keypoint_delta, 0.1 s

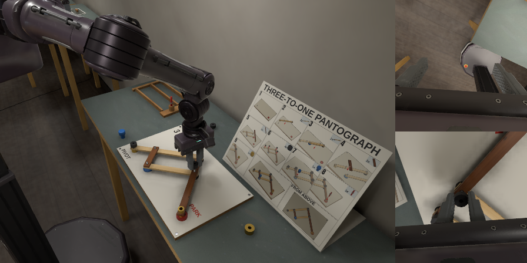R -15 634 687, -1 100 0, -84 0 -54, 21. L -565 350 1271, 0 100 0, 79 0 -61, 110. Base. Camera 704, -1 60 80, 100 1 0

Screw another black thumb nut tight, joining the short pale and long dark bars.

R499501498485500489520500512 L500500500 B500500500
